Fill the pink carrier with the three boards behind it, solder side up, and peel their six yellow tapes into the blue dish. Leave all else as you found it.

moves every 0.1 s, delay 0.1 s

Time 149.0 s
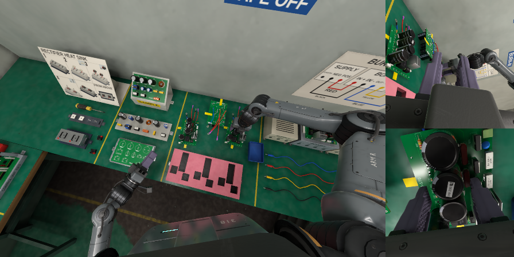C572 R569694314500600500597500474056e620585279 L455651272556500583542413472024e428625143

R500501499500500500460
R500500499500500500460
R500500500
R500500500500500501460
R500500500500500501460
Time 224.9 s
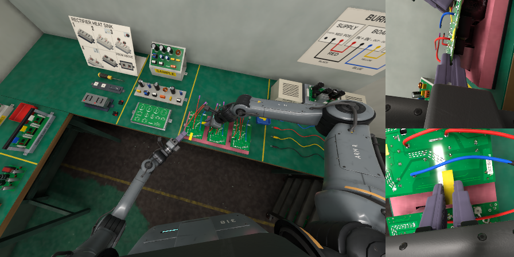C572 R521686322459590510524500597014e609585287 L490688308569500572500600500002e421645196

hold
hold
R502498501
R512487503500500499500
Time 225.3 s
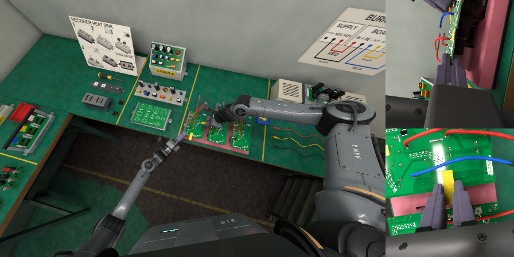C572 R521686322459590510524500597014e609585287 L490688308569500572500600500002e421645196

R525476506
R545479510499500497500
R560489512498500496500e526481484
R566496513498500495500e524484483
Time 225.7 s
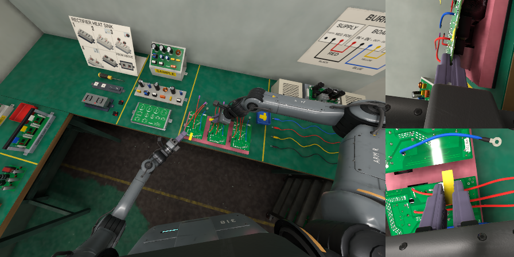C572 R536678325461592510524500597014e617580284 L490688308569500572500600500002e421645195

R568499515499500495500e520487485
R568501515499500495500e517490486
R567500515499500494500
R567500514498500494500
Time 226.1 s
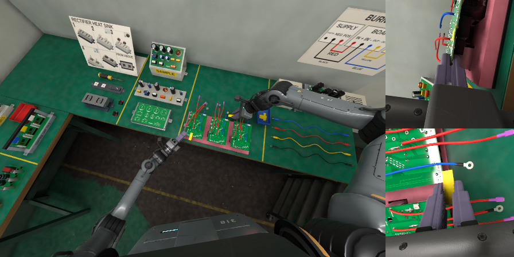C572 R566677332468594508524500597014e626573276 L490688308569500572500600500002e421645195

R567501514498500495500
R567501514499500495500
R567501515499500494500
R567503515499500494500
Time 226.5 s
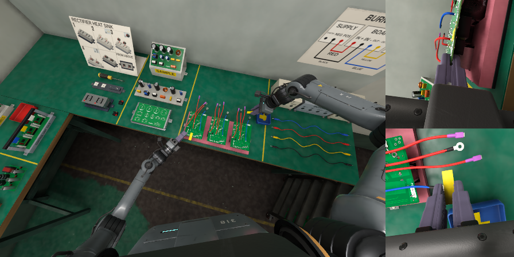C572 R595678338476597506524500597014e630571273 L490688308569500572500600500002e421645196

R563508514499500495500
R547523510499500496500
R530538507500501497500
R513540503500500498500
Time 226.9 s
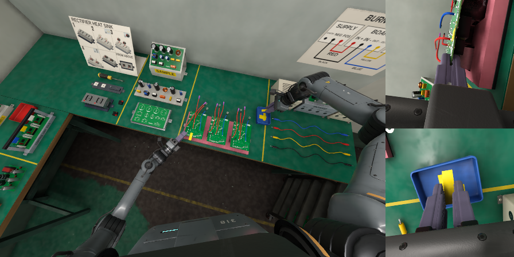C572 R619685343482598504524500597014e626574276 L490688308569500572500600500002e421645195

R503531500
R499518500
hold
hold
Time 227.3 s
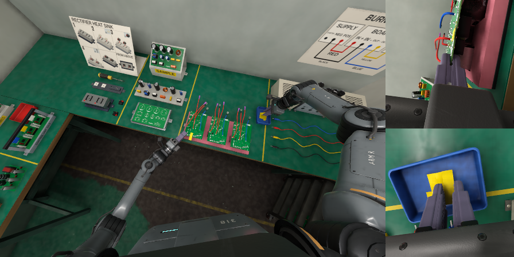C572 R621696344483598504523500597014e620583280 L490688308569500572500600500002e421645196

hold
R500500500500500500514
hold
hold
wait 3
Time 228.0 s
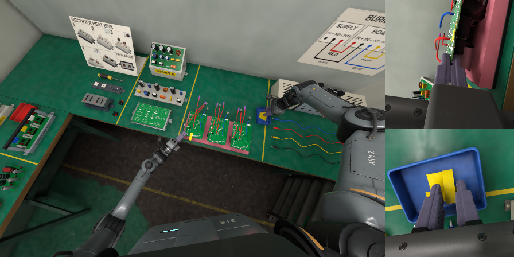C572 R621696344483598504523500597027e620583280 L490688308569500572500600500002e421645196

R498491500500501500500
R496474499500502500500
R485464495499506500500
R466467487498512499500
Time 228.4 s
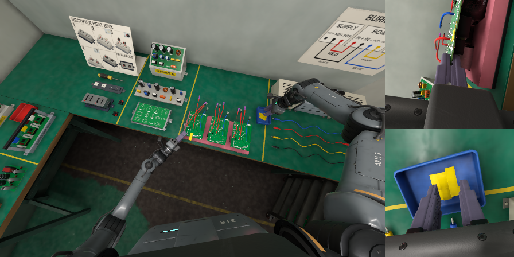C572 R620690344483598505525500597028e623579278 L490688308569500572500600500002e421645196

R448477481498518498500e517484485
R440489478497521499500e508492492
R438497477497522499500
R437499476497522499500
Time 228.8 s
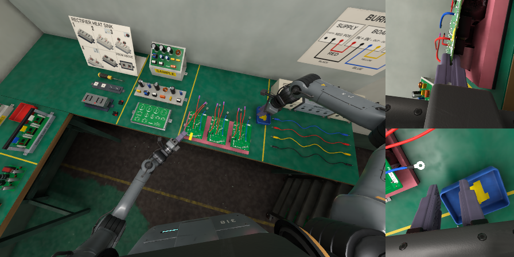C572 R601680336487599505548502588028e630572272 L490688308569500572500600500002e421645196

R437499476498523499500
R437499477498523499500
R438499478498523499500e479506520
R438498478498523499500
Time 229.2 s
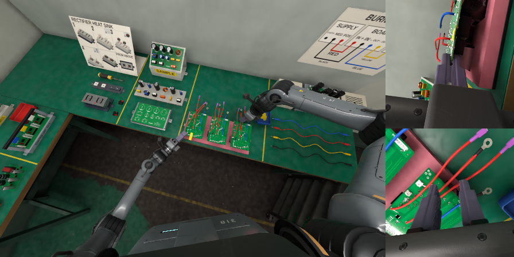C572 R573679326491599506575503566028e626575276 L490688308569500572500600500002e421645196

R438498477499523499500
R438499476499523499500
R437498477499523499500
R438498477499523499500e449511526
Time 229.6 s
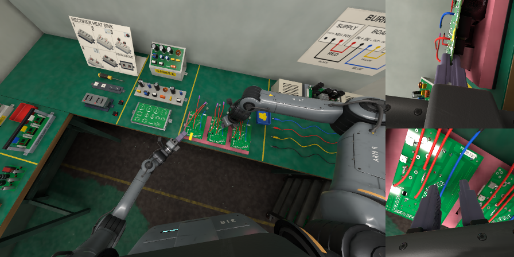C572 R546679315495600507593502537028e612579287 L490688308569500572500600500002e421645196

R438498477500523499500e444508524
R438498477500523499500e435495524
R438499477500523499500e429486521
R438499478501523499500e426486514
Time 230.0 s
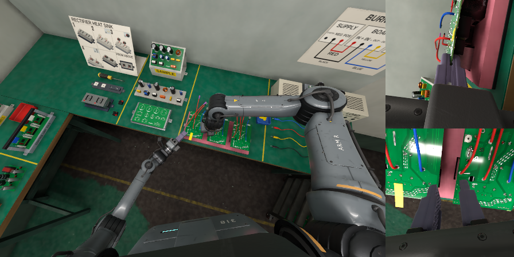C572 R518678305499600508600501503028e587582298 L490688308569500572500600500002e421645196

R451508482500518499500e438496505
R471525489500511500500e463511498
R488532495500505500500
R497528498
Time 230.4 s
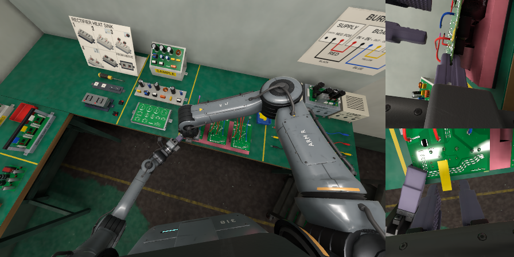C572 R497682297502600508597500477028e561580300 L490688308569500572500600500002e421645196

R499518500
R501508500
hold
hold
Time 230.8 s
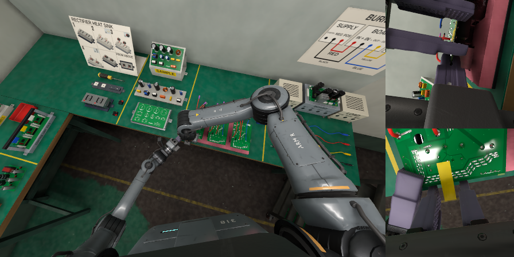C572 R496691297502600508597500476028e558586299 L490688308569500572500600500002e421645195

hold
R500500500500500500472
hold
hold
hold
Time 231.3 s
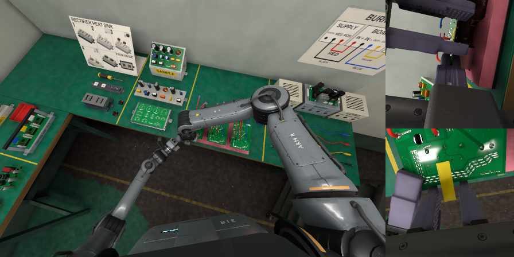C572 R496691297502600508597500476022e558586299 L490688308569500572500600500002e421645195

hold
hold
R500498500496500501500
R500496499488500503500
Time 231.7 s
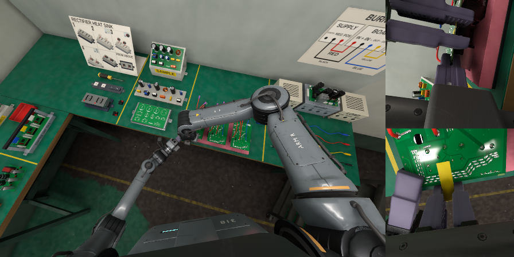C572 R496691297502600508597500476014e558586299 L490688308569500572500600500002e421645195

R500493499483501505500
R500491500482500505500
R499491500486500504500
hold
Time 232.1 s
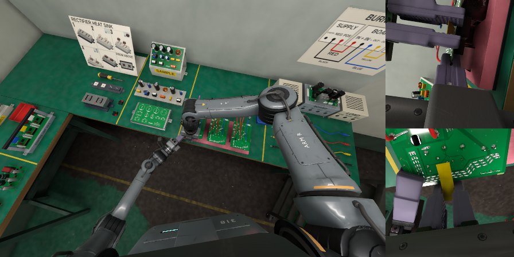C572 R496688296496598482597500476014e564586299 L490688308569500572500600499002e421645195

hold
hold
hold
hold
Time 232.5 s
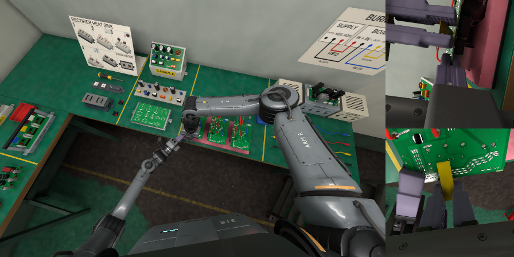C572 R496687296495598480597500476014e564586299 L490688308569500572500600500002e421645196

hold
hold
hold
hold
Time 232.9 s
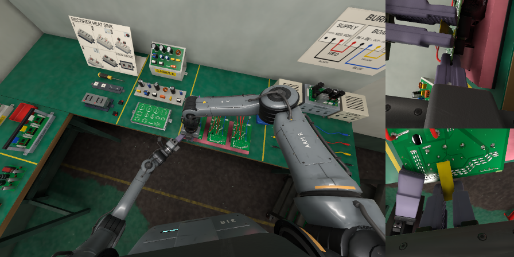C572 R496687296495598480597500476014e564586299 L490688308569500572500600500002e421645196

R501500500
hold
hold
hold
R500499500496500501500
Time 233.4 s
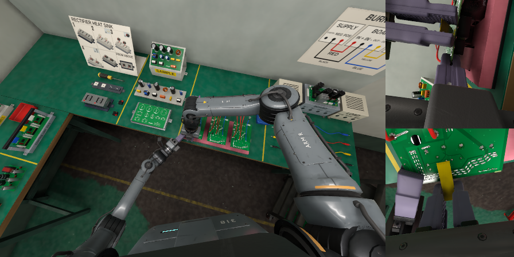C572 R496687296495598480597500476014e564586299 L490688308569500572500600500002e421645196

R500498500493500501500
R500498501495500501500
hold
hold
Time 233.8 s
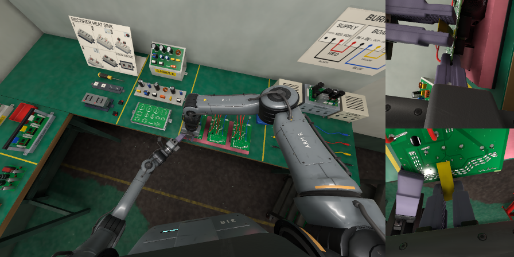C572 R496687296494596474597500476014e564586299 L490688308569500572500600500002e421645195

hold
hold
R511486504
R525475509
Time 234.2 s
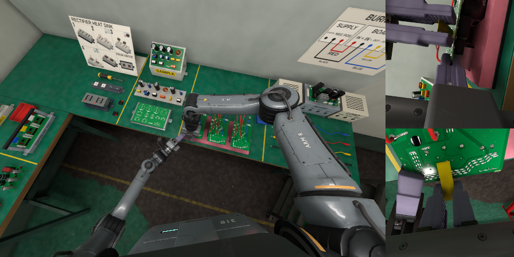C572 R496687296493596474597500476014e564586299 L490688308569500572500600500002e421645196

R543477516
R556487519
R563495521e547484494
R564499522e542487492
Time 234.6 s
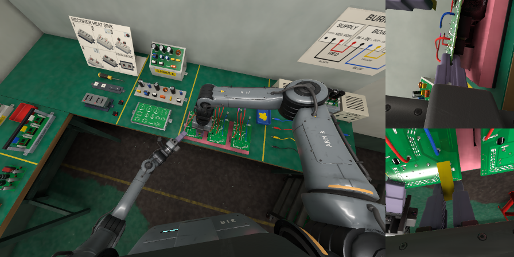C572 R513678303493596474597500475014e581579299 L489688308569500572500600500002e421645195

R563500523
R564500523
R564500522
R564500522
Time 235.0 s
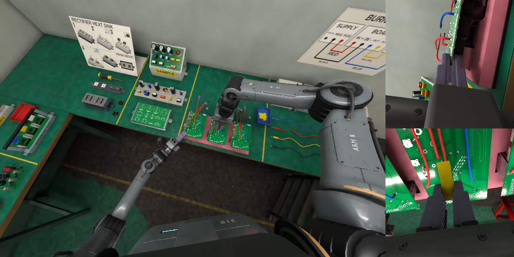C572 R542678313493596474597500476014e599575295 L490688308569500572500600500002e421645195

R563500523
R563500523501500499500e518493491
R564500522e514491492
R564500522
